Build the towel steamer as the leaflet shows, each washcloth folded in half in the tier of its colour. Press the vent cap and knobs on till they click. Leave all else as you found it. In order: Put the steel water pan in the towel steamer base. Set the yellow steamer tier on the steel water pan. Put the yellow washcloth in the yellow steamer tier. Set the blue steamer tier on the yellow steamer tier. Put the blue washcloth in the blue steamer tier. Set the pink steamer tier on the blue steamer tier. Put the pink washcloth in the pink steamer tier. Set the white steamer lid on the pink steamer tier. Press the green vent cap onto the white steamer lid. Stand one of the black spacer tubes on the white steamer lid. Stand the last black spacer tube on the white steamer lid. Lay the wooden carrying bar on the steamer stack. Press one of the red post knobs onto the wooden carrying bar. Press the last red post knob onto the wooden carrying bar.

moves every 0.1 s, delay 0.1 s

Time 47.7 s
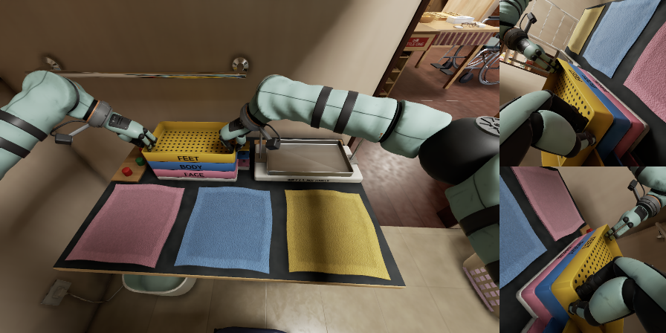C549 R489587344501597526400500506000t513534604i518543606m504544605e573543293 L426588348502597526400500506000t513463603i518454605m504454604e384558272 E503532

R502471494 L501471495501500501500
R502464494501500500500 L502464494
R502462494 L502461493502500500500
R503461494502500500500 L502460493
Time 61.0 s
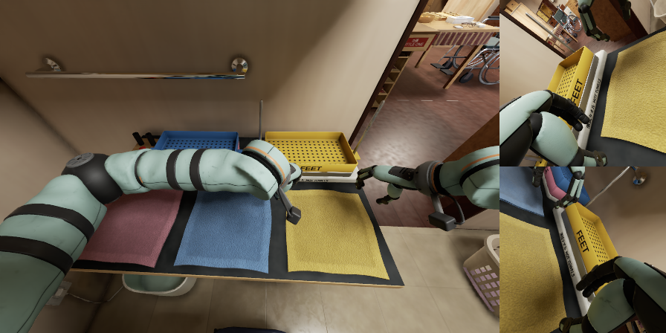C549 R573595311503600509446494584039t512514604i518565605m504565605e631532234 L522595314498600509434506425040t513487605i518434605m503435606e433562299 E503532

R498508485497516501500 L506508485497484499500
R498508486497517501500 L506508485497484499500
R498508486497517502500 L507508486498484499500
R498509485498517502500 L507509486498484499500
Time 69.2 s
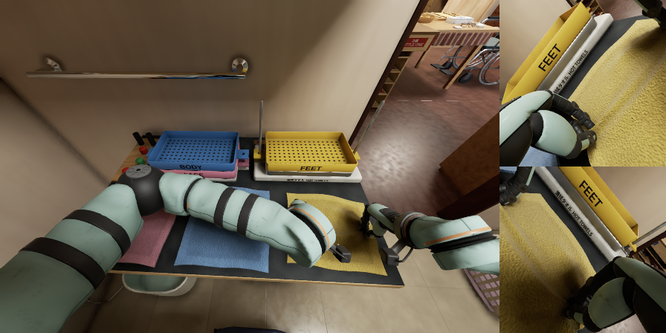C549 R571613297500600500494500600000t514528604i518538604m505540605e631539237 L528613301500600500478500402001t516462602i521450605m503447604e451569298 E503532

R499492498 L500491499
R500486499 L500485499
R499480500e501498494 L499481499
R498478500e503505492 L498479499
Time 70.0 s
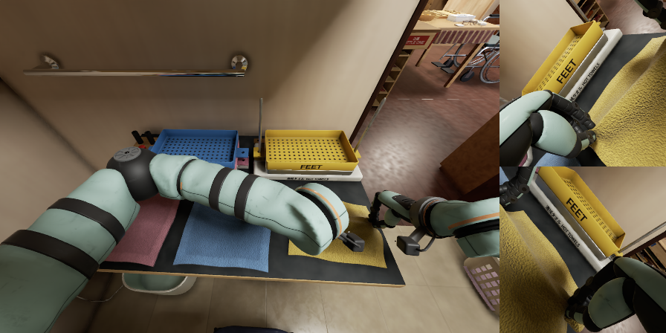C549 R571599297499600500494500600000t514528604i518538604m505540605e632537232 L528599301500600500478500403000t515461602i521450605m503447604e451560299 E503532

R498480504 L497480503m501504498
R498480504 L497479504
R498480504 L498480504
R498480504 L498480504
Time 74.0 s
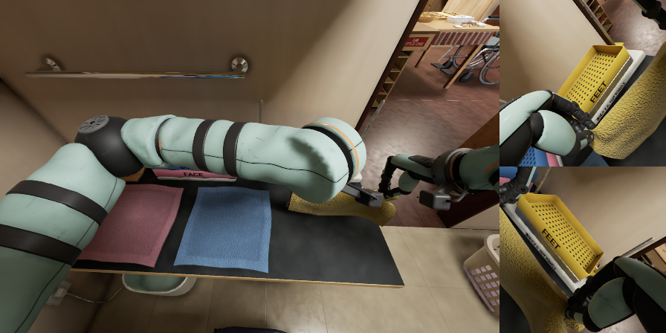C549 R569579304499600500495500600000t514528604i518538604m505540606e630533235 L527579308500600500478500402000t513459601i521451605m504448604e449545301 E503532

R494493516502499499500 L494493512502499500500
R494493518502499500500 L493493514502499500500
R494493517503499500500 L493492514503499500500
R494492517503499499500 L494492513503499500500
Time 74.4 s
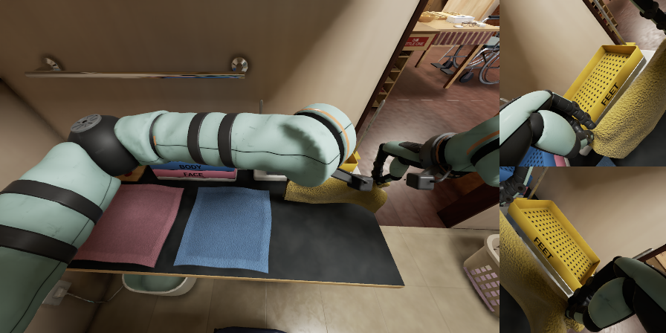C549 R567577312500600503493497600000t514528604i518538604m505540606e629537241 L524577313500600503479503402000t513459601i521451605m504448604e447545301 E503532

R494492517502499499500 L494492512502499499500
R494492517502499500500 L494492513502499499500
R494493517503499500500 L494493513503499500500
R495493518503499500500 L494493514503499500500e497507500
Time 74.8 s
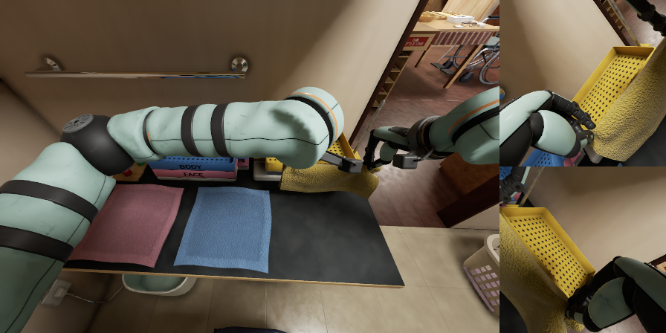C549 R565574320500600506491494599000t514528604i518538604m505540606e627540249 L522574320500600506481506402000t513459601i521451605m504447604e444545301 E503532

R496494518503499499500 L495494515503499500500
R497496518503499499500 L497497516503499500500
R498498518504500500500 L498497517503500500500
R500498518504500500500 L499498517503500500500
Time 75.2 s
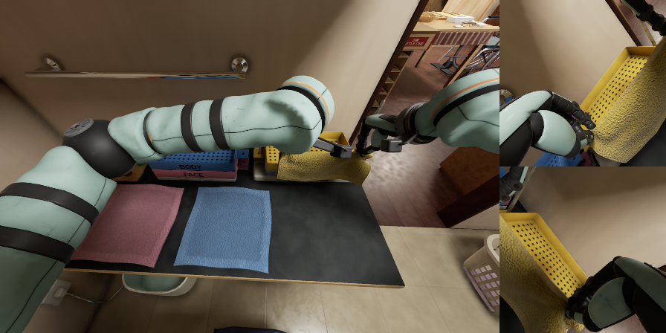C549 R564573328501600510490490599000t514528604i518538604m505540606e625543255 L521573327500599510482510402000t513459601i521451605m504447604e443547301 E503532

R500499518504500500500 L499500517504500499500
R500500518504500500500 L499501518504500499500
R500501518504500499500 L499501518504500500500
R500503518504500499500 L500503517504500500500
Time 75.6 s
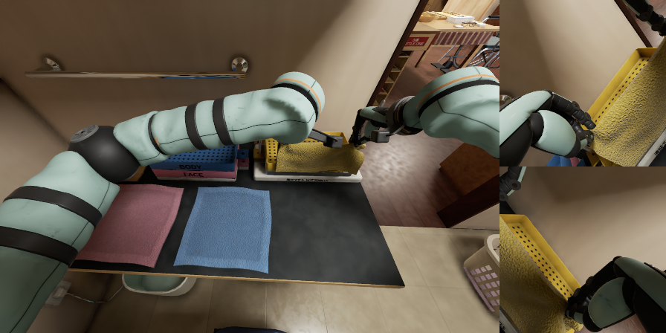C549 R565574337501599515490485598000t514528604i518538604m505540606e622547258 L521574336500599515482515403000t513459601i521451605m504447604e443549301 E503532

R500505517504500500500 L500506517504500499500
R500508516504500500500 L500508516504500499500
R500509515504500500500 L500509514504500500500
R500511514503500499500 L499510514504500500500
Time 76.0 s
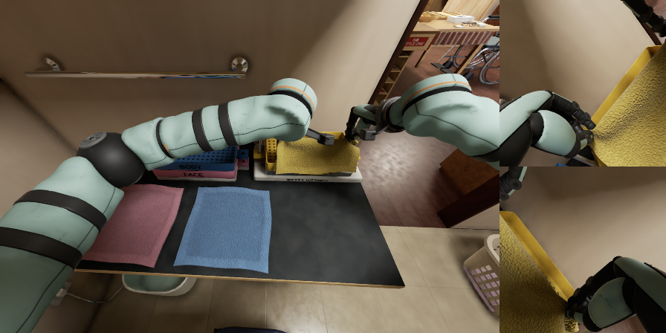C549 R565577345501598520490480597000t514528604i518538604m505540606e620551262 L522577344501598520482520404000t513459601i521451605m504447604e444552301 E503532

R500512513503500499500 L499511513
R500512512503500500500 L499512513502500499500
R500513512503500500500 L500513512503500499500
R500513512 L500514511
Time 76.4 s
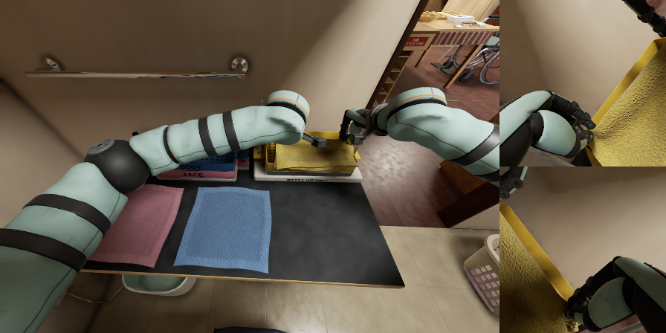C549 R566583351502597524490476597000t514528604i518538604m505540606e618556264 L522583350501597524483524404000t513459601i521451605m504447604e445556300 E503532

R500513511 L499514511
R500514511501500500500 L499514511501500500500
R499514511 L499514511
R500514511501500500500 L499514511
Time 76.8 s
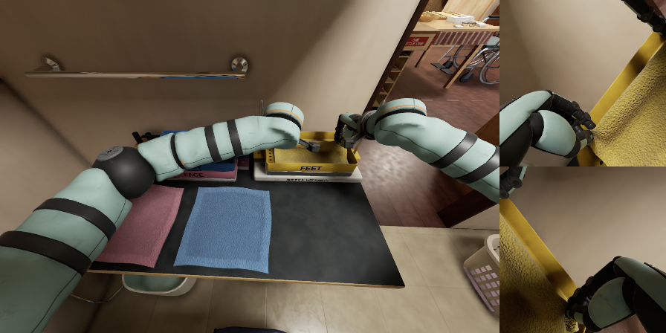C549 R566590357502597525490475596000t514528604i518538604m505540606e615561266 L523590356501597525482525405000t513459601i521451605m504447604e446559300 E503532

R500513510 L500513510
R500511508 L500510508
R500507506 L499507505
R499502502 L499503502t503484492
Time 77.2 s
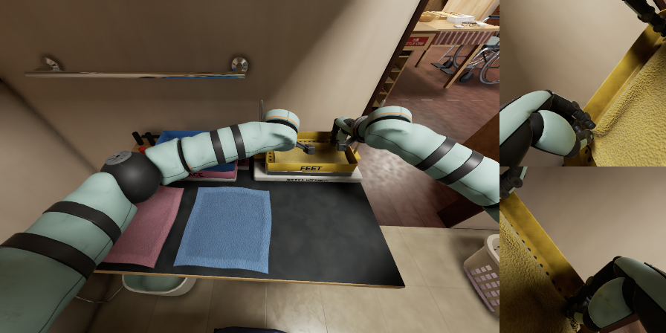C549 R566596362501597525490475596000t514528604i518538604m505540606e613565268 L523596360501597525482525405000t513459601i521451605m504447604e448562299 E503532

hold
R499498499
Lm500505498
hold
R499499499 L498500499t503484491
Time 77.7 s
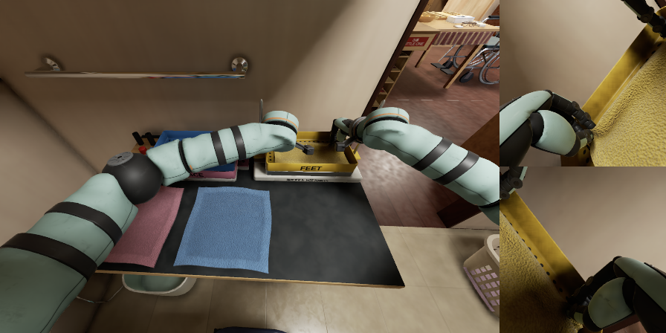C549 R566597362502597526490475596000t514528604i518538604m505540606e612565268 L523597361501597526482525405000t513459601i521451605m504447604e448562299 E503532

R499501499 L499501499
R499501500 L499501499
R500501500 L499501499
hold
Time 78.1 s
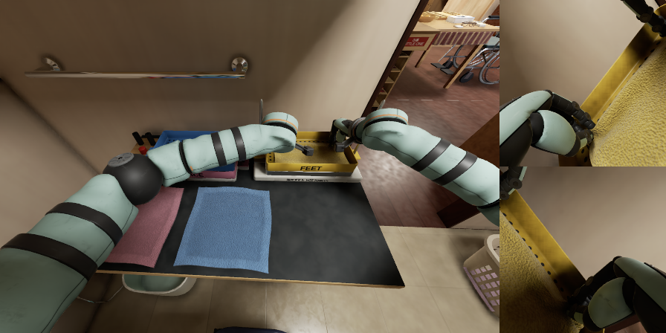C549 R566597363502597526490475596000t514528604i518538604m505540606e612566268 L523598361501597526482525405000t513459601i521451605m504447604e448563299 E503532

R499500499
hold
hold
R499498499
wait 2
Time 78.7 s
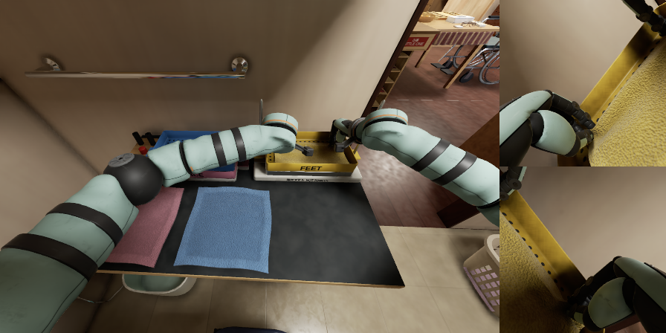C549 R566598363502597526490475596000t514528604i518538604m505540606e612566268 L523598361501597526482525405000t513459601i521451605m504447604e448563299 E503532

hold
Rm499490494
Rt501521492i498489494m499495496 Lt502490494i496512495m500503499
Rt500508498i499504500m499506499 Lt500504500i497503498m500499500
Rt499495500i500518502m499517500 Lt500517503i498494500m500496501
Rt499492501i500518501m500517500 Lt501520504i498492501m500495502
Rt500489501i500517499m500515500 Lt501521503i497491501m500495502
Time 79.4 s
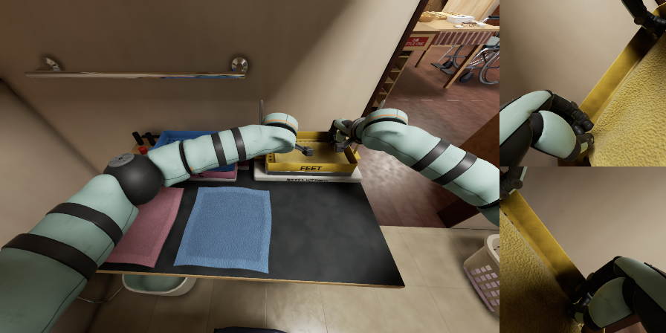C549 R566598362502597526490475596007t513529603i518548606m504549605e612566268 L523598361501597526482525405006t512466602i519448604m504446604e448563299 E503532

Rt500490501i500508499m500507500 Lt501517502i498495501
Rt500491501i500502500m499506501 Lt500514501m500499500
Rm499506501 Li500501500
Rm499506501
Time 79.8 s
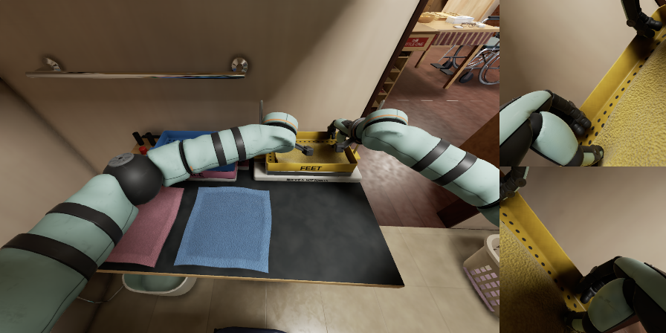C549 R566597363502597526490474596023t512521604i518559605m504555604e612566269 L523597361501597526482526405026t513481604i517442606m503442605e448563299 E503532

Ri500499500m499507501
Rt501496500m500507502 Lt499505501
Rm500508502
Rt501497500 Lt498504501
Rm500508502 Lt498503500
Rt501498501m499509502
R499497501 L498497500t497502500
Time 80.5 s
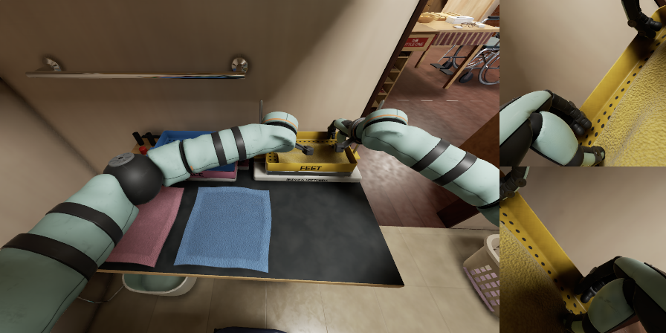C549 R566597363502597526490474596025t512519604i518558605m504555604e612566269 L523597361501597526482525405026t514481605i517443606m503442605e448563300 E503532

R499492501t502499501m499509503 L498492500
R499488500m499510503 L499489499
R499487499t501501500m500507502 L499487498t499500500
R499486498t499502500m500503500 L499486498t501497500
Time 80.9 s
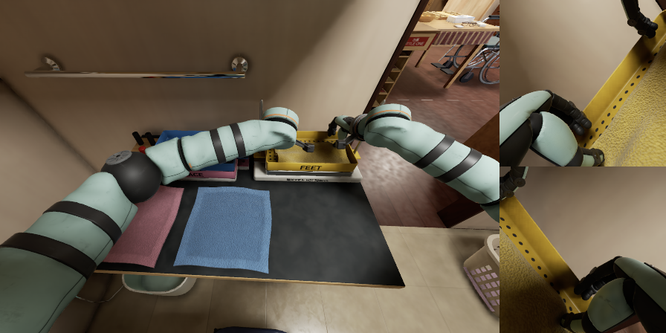C549 R566594362502597526490475596030t514518605i518558605m503563607e612564268 L523594361501597525482525405028t511483605i517443606m503442605e448562299 E503532

R499487498t499503500m501498499 L499486498t501496500
R499491498m501494498 L499490498
R499495499m500493499
Rm500495499
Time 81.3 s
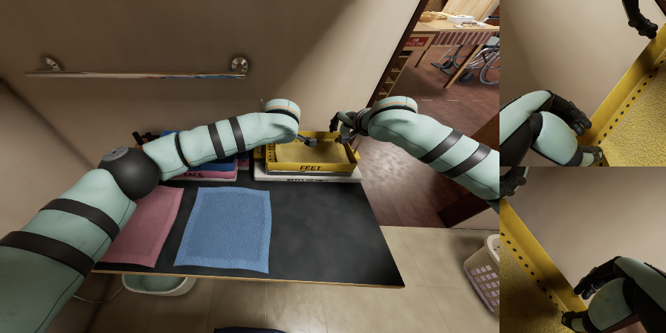C549 R566591362502597526490475596026t513521605i518558605m504561606e612562269 L523590361501597526482525405025t512480605i517443606m503442605e448560300 E503532

hold
hold
R499495495 L499495495500501500500
R498490489 L498491492501502500500
R497485482500498499500 L497486487500504501500
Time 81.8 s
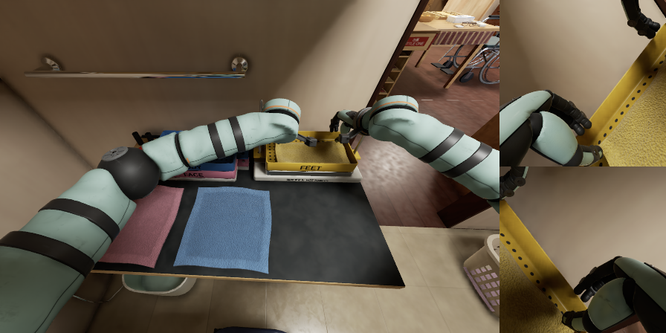C549 R566590361502597526490475596024t513521605i518558605m503558605e613562268 L523590360501597526482525405024t512479605i517443606m503442605e448559299 E503532

R496483476500497499500 L497484481499506501500
R495486472499495499500 L496486477499507502500
R494491470498492498500 L494491474499508502500
R494494469497490498500 L494495473498510502500e484497500
